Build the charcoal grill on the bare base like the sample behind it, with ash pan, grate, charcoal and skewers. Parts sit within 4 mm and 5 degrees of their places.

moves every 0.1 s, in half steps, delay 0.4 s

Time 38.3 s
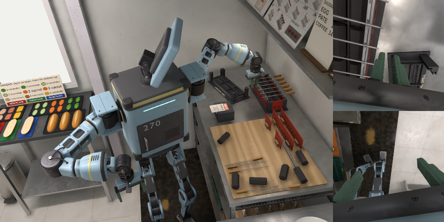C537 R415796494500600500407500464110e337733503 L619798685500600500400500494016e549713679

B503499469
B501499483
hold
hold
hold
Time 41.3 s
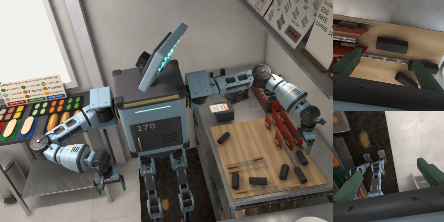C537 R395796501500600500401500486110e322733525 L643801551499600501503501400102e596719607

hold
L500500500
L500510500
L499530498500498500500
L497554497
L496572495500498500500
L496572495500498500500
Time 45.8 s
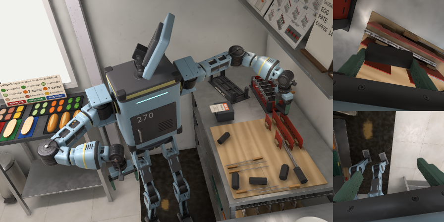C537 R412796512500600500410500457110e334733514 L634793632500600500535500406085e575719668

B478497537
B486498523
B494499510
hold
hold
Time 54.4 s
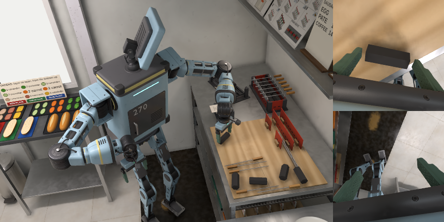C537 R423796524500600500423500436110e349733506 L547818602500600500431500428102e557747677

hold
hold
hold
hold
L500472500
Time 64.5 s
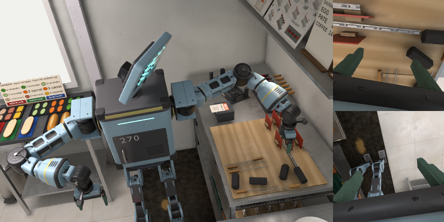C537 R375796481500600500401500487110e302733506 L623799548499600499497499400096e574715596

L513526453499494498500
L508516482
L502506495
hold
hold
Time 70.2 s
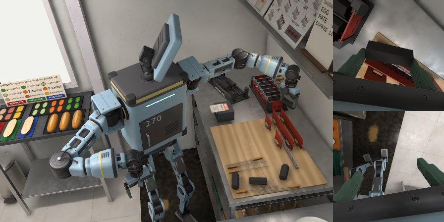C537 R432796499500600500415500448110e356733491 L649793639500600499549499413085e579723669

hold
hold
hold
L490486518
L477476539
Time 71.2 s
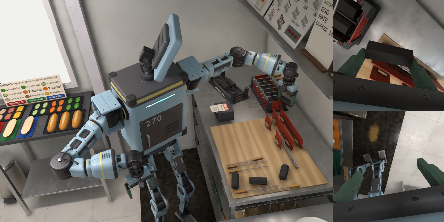C537 R432796498500600500415500448110e355733491 L646789643500600500549500413085e574719675

L436502609500504502500
L435504611
L433502613500502500500
L436502611500504500500
L434504609
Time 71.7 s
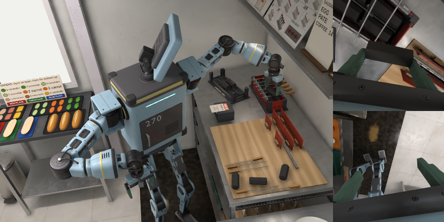C537 R432796498500600500415500448110e355733491 L631789668500600500546499411085e560710689

L433504611500502502500
L436504611500504502500
L436502609
L434502611500502500500
L434504611500502500500
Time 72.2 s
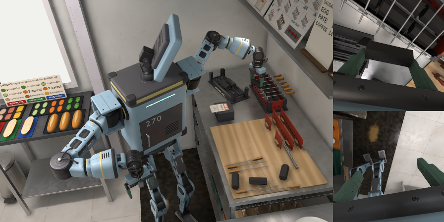C537 R432796498500600500415500448110e355733491 L612790700500600499543499410085e539706702

L436506609502504500500
L436508609502504500500
L436512609500504500500
L438522603
L446534589500502500500
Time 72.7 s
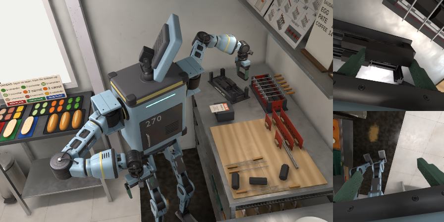C537 R432796498500600500415500448110e355733491 L597791727500600498541498409085e527709707

L465542561502502502500
L485542530
L498526508
hold
hold
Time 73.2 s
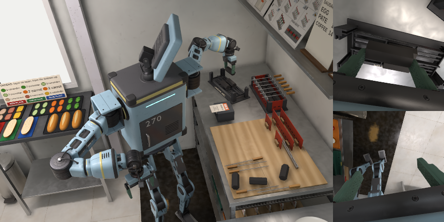C537 R432796498500600500415500448110e355733491 L579798757501600498538498408085e523722709

hold
hold
hold
hold
hold
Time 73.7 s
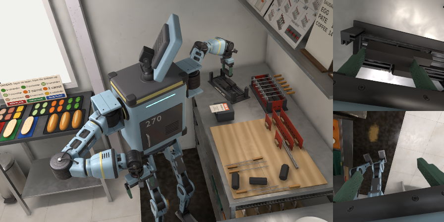C537 R432796498500600500415500448110e355733491 L578802759500600499538499407085e524725709

hold
L496476504
L486456510
L470474521
L461508527
L474540519
L492556508
L502560500
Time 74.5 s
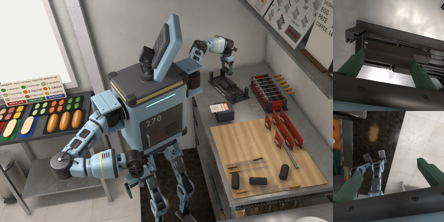C537 R432796498500600500415500448110e355733491 L576797760500600499538499407085e522722709

L500556500
L498544500
L500528500
L500512500
hold
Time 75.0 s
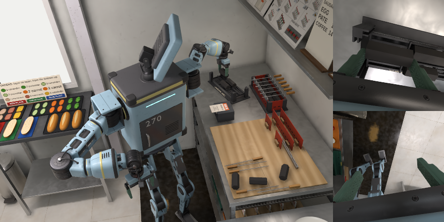C537 R432796498500600500415500448110e355733491 L572809764500600499538499407085e523732709

L500502500
hold
L500502500498500498510
L500502500498500498503
hold
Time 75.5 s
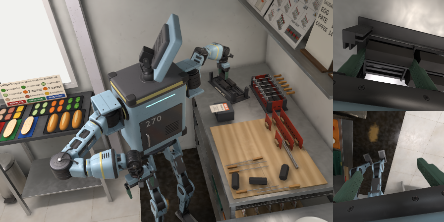C537 R432796498500600500415500448110e355733491 L572814764500600499538499407085e524735708

hold
hold
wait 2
L500472500
L502444494e482450510
L505430470500504500500
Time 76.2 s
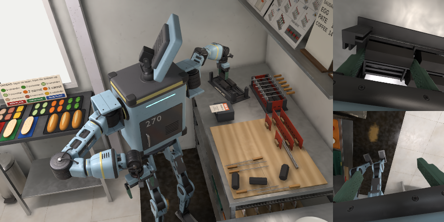C537 R432796498500600500415500448110e355733491 L572814764501600499538498407088e524735708

L513434438500508500500
L524456409500510500500e470406499
L529484387500512500503e494402490
L529500375500512500500e516406482
L531502371498512500500e541404471
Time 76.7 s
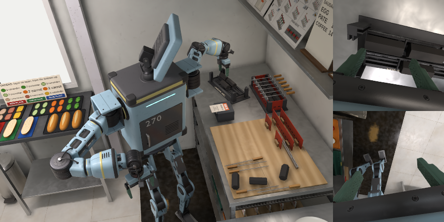C537 R432796498500600500415500448110e355733491 L573801757501600499535499406088e517722710

L531502369498514500500e563408459
L529504369500514500500e561428459
L531504369500514500500e553450463
L531502369498514498500e551462465
L531502369498514500500e555468463
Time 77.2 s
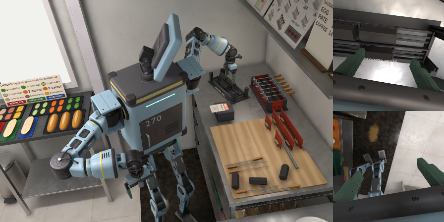C537 R432796498500600500415500448110e356733491 L580799728500600499525499403091e520700706

L531502369498514500503
L531502369500514500500
L529502371500514500500
L527502369498514500500
L527502369498514500500
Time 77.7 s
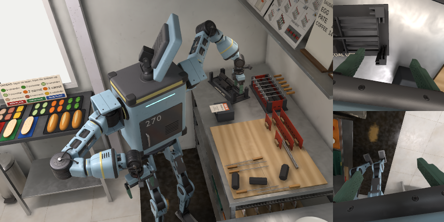C537 R432796498500600500415500448110e355733491 L588800689500600499512499401094e539685693

L527502369500512500500
L527502369500512500500
L525502369498514500500
L523502368498514498503
L523502366500514498500
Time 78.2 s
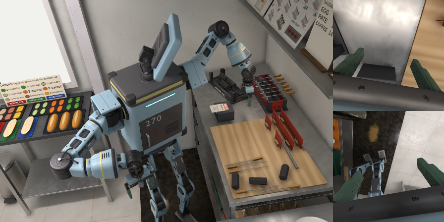C537 R432796498500600500415500448110e355733491 L595800654500600500499500400094e556684681

L523502366500514500500
L523502366500514500500
L521502366498514500500
L519502372498512500500
L519502376500512500503
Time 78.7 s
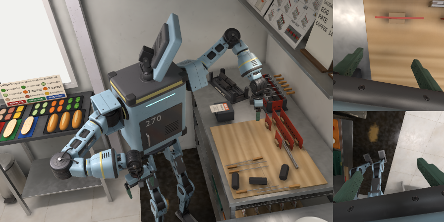C537 R432796498500600500415500448110e355733491 L601800619500600500486500401097e571698672

L519504376500512500500e526664417
L517504374500512500500e516634392
L515502368500514498500
L515502368500514498500
L517504366500514498500
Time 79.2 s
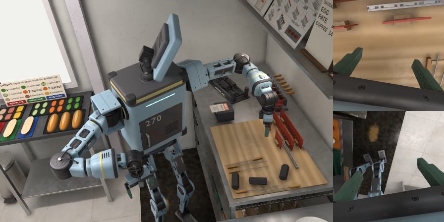C537 R432796498500600500415500448110e356733491 L606801585499600500475500403100e582738658

L519502366500514500500
L517504370500516500500
L517508374500514498500
L514518400500510496500
L511528438500508498500
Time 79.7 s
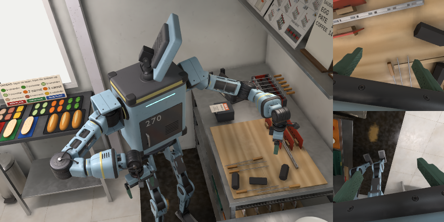C537 R432796498500600500415500448110e355733491 L610801553499600500465500406100e583755629

L509528474498504498500
hold
L502504500
hold
hold
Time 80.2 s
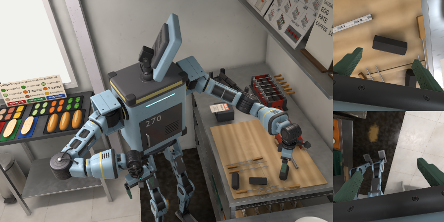C537 R432796498500600500415500448110e355733491 L613805528499600501456500410100e577754595

hold
L504530500
L504556498
L502566498
L500554498
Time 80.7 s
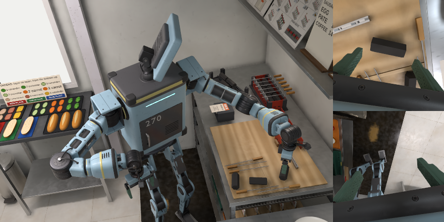C537 R432796498500600500415500448110e355733491 L614806528500600500456500410100e577754596

L500532500
L500510500
hold
L500500500500500500476
hold
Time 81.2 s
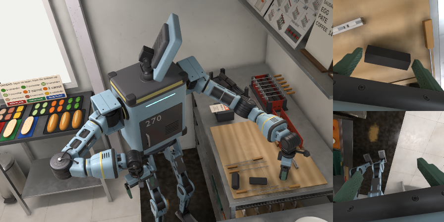C537 R432796498500600500415500448110e355733491 L614819527500600500456500410100e574758593

hold
hold
hold
hold
hold
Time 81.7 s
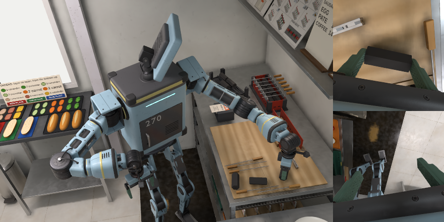C537 R432796498500600500415500448110e355733491 L614819527500600500456500410086e574758593

L500480500
L500456500
L500434500e518476512
L500426500e520470510
L500420498
L500424498
L500438498
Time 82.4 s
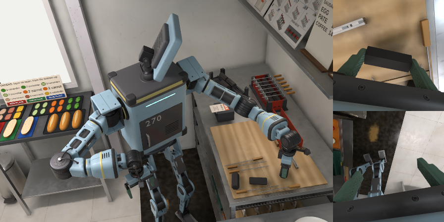C537 R432796498500600500415500448110e355733491 L614813527500600500456500410085e575757594

L500458500
L500476500
hold
hold
hold
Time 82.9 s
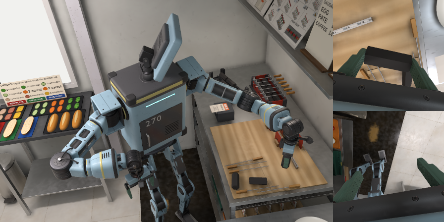C537 R432796498500600500415500448110e355733491 L614794527500600500456500410085e579750595

B501499504
B502498517
B505497535
B507496551
B508496560
B509496562
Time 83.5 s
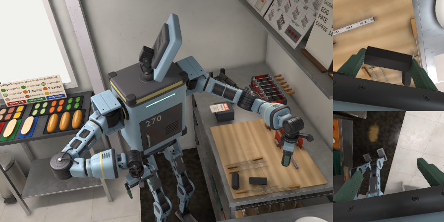C537 R433796498500600500415500447110e356733490 L615792528500600500457500410085e579749595

B508496557
B506496545
B504497529
hold
hold
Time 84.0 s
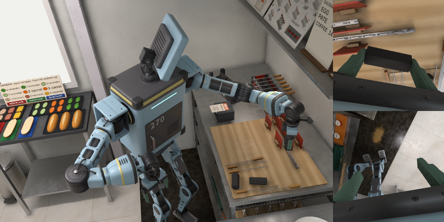C537 R455796491500600500429500430110e383733467 L627793561500600500477500403085e577749619

L499500502
hold
hold
hold
L493486521500498500500
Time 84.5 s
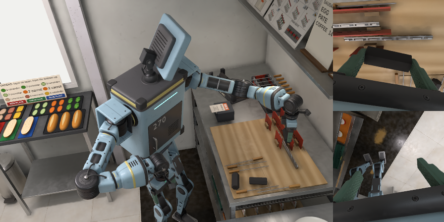C537 R460796490500600500432500426110e389733462 L628793568500600500482500402085e575749624

L483476547500496500500
L473478580500494500500
L464490602499492502500
L459498617499490502500
L457502625499488502500
L456504629499488502500
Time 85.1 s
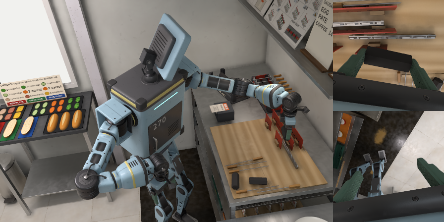C537 R460796490500600500432500426110e389733462 L626789575501600500484500401085e576750636

L456506629499488502500e457454639
L457506625499490502500e453426632
L459504619500490500500e449396616
L461502613500490500500
L464500610500490500500e446342567
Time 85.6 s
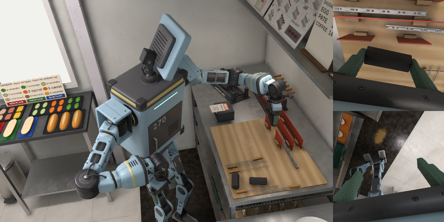C537 R461796490500600500432500426110e389733462 L615790607501600499494499400085e567747672

L463504612499490502500e445350544
L462502622500488500500
L458506629500488500500
L458502629500490500500e432424525
L456504629500490500500
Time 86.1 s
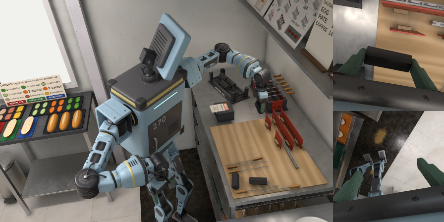C537 R460796490500600500432500426110e389733463 L605791635500600500502500400085e556720693

L456506629500488500500
L455504631502488501500
L453504630501488503500
L454504628501488503500
L456506629500490500500
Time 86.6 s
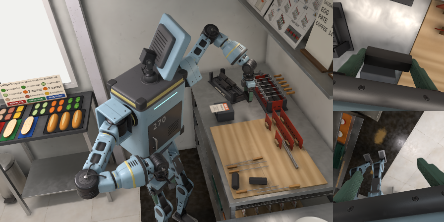C537 R460796490500600500432500426110e389733462 L594793668500600499512499401085e539693700

L456506629500490500500
L454506628502488501500
L455506626502488501500
L454506628500490500500
L455510624500490500500
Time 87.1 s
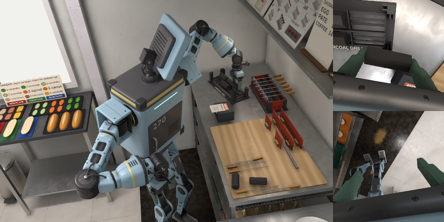C537 R460796490500600500432500426110e389733462 L581795706500600498524498403085e522689707

L456514622502490501500
L464520604502490501500
L476526570
L488524538
L496512513502498501500
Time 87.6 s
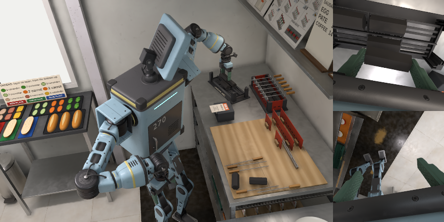C537 R460796490500600500432500426110e389733462 L570798740500600498534498406085e513699713

L499502502
hold
hold
L498476506
L494458513
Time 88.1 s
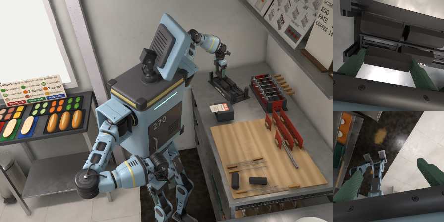C537 R460796490500600500432500426110e389733462 L565803754500600499537499407085e513706715

L486476525
L484512531
L489542522
L497556510
L499560502
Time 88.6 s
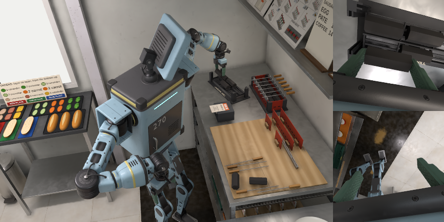C537 R461796490500600500432500426110e389733462 L564797756500600499538499407085e511704715

L500554500
L500540500
L500526500e515516500
L500512500
hold
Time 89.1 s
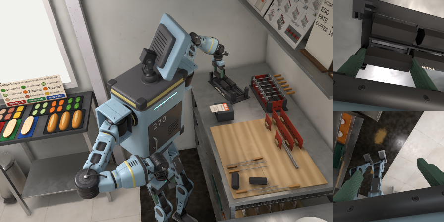C537 R461796490500600500432500426110e389733462 L562810760500600499538499407085e514715716

hold
L500500500
hold
hold
L500502500
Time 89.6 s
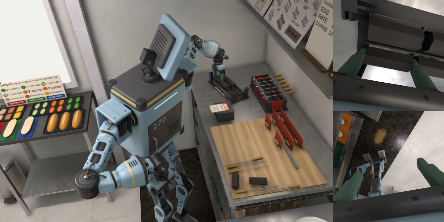C537 R460796490500600500432500426110e389733462 L563814760500600499538499407085e515717716

L497502501
hold
hold
L500502500
hold
L500502500498500499510
L500502500498500499503
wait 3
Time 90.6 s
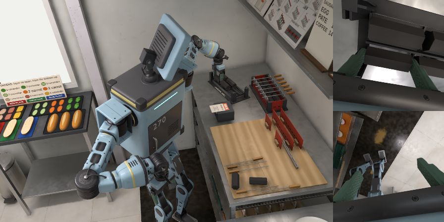C537 R460796490500600500432500426110e389733462 L562815760500600499538499407090e515717716

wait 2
L500472500
L502442494
L512428468500502500500
L523434438500504500500
L535458406500506500500
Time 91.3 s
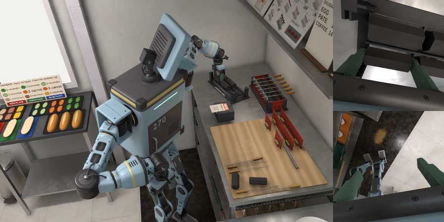C537 R460796490500600500432500426110e389733462 L562815760500600498538498407088e515717716

L542484383500508500503
L545498374500508500500
L546500372500508500500
L546500372498510499500
L546498372498510499500
